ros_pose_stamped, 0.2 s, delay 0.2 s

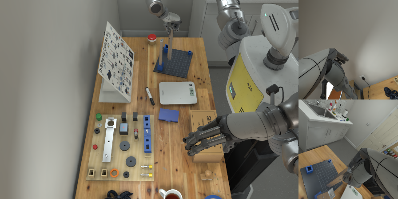R 265 -579 301, -1 0 -100, -99 -10 1, 4, tips 16 34 134, 19 59 135, 7 49 68, -11 46 60. L 384 287 659, 49 3 -87, -87 -1 -49, 104, tips 9 10 133, 25 -112 135, 6 -113 135, -11 -113 131. Base. Camera 571 541 1229, -9 -58 -81, -99 16 0
right_pose: {position: {x: 0.2648, y: -0.5795, z: 0.3006}, orientation: {x: 0.742, y: -0.670, z: -0.005, w: 0.005}}
right_gripper: {position: 0.0041}
right_thumb: {thumb_x: 0.0158, thumb_y: 0.0335, thumb_z: 0.1338}
right_index: {index_x: 0.0186, index_y: 0.0590, index_z: 0.1349}
right_middle: {middle_x: 0.0072, middle_y: 0.0486, middle_z: 0.0678}
right_ring: {ring_x: -0.0107, ring_y: 0.0464, ring_z: 0.0599}
left_pose: {position: {x: 0.3841, y: 0.2866, z: 0.6590}, orientation: {x: -0.691, y: 0.677, z: -0.169, w: 0.189}}
left_gripper: {position: 0.1037}
left_thumb: {thumb_x: 0.0088, thumb_y: 0.0100, thumb_z: 0.1331}
left_index: {index_x: 0.0249, index_y: -0.1124, index_z: 0.1348}
left_middle: {middle_x: 0.0065, middle_y: -0.1126, middle_z: 0.1353}
left_ring: {ring_x: -0.0113, ring_y: -0.1132, ring_z: 0.1313}
base: {forward: 0.0000, left: 0.0000, turn_left: 0.000}

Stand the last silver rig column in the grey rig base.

right_pose: {position: {x: 0.2467, y: -0.6817, z: 0.2866}, orientation: {x: 0.611, y: -0.792, z: -0.002, w: 0.010}}
right_gripper: {position: 0.0000}
right_thumb: {thumb_x: 0.0182, thumb_y: 0.0628, thumb_z: 0.1223}
right_index: {index_x: 0.0235, index_y: 0.0314, index_z: 0.1199}
right_middle: {middle_x: 0.0071, middle_y: 0.0481, middle_z: 0.0681}
right_ring: {ring_x: -0.0107, ring_y: 0.0456, ring_z: 0.0604}
left_pose: {position: {x: 0.3841, y: 0.2867, z: 0.6589}, orientation: {x: -0.691, y: 0.677, z: -0.169, w: 0.189}}
